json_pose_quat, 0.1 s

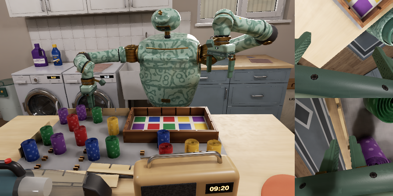R 470 -335 74, -1 -1 -100, 97 23 -1, 20. L 409 303 265, 0 0 -100, -69 -72 0, 110. Base. Camera 1332 289 504, -88 -31 -37, -31 95 -4
{"right": {"position": [0.470, -0.335, 0.074], "rotation": [0.000, -0.619, -0.786, 0.004], "gripper": 0.020}, "left": {"position": [0.409, 0.303, 0.265], "rotation": [0.002, -0.928, 0.374, 0.000], "gripper": 0.110}, "base": [0.000, 0.000, 0.000]}

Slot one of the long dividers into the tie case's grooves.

{"right": {"position": [0.474, -0.327, 0.058], "rotation": [0.001, -0.615, -0.788, 0.005]}}
